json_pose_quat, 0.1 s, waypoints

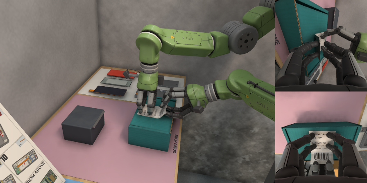R 490 1 897, 0 0 -100, -2 -100 0, 29, tips 18 -23 146, 18 22 146, -18 22 147, -18 -22 147. L 422 0 914, 87 -2 -49, 49 -1 87, 14, tips 18 14 146, 18 -15 146, -18 -15 146, -18 14 147. Base. Camera 384 658 1342, 19 -85 -50, -97 -23 3
{"right": {"position": [0.490, 0.001, 0.897], "rotation": [0.000, -1.000, 0.009, 0.002], "gripper": 0.029, "thumb": [0.018, -0.023, 0.146], "index": [0.018, 0.022, 0.146], "middle": [-0.018, 0.022, 0.147], "ring": [-0.018, -0.022, 0.147]}, "left": {"position": [0.422, 0.000, 0.914], "rotation": [0.361, 0.618, 0.604, 0.351], "gripper": 0.014, "thumb": [0.018, 0.014, 0.146], "index": [0.018, -0.015, 0.146], "middle": [-0.018, -0.015, 0.146], "ring": [-0.018, 0.014, 0.147]}, "base": [0.000, 0.000, 0.000]}

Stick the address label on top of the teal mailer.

{"right": {"position": [0.490, -0.001, 0.893], "rotation": [0.000, -1.000, 0.009, 0.001], "gripper": 0.031, "index": [0.018, 0.024, 0.147], "middle": [-0.018, 0.026, 0.148], "ring": [-0.018, -0.027, 0.148]}, "left": {"position": [0.415, 0.001, 0.914], "rotation": [0.356, 0.617, 0.608, 0.350], "gripper": 0.017, "thumb": [0.018, 0.015, 0.146], "index": [0.018, -0.017, 0.146], "middle": [-0.018, -0.016, 0.146], "ring": [-0.018, 0.016, 0.147]}}
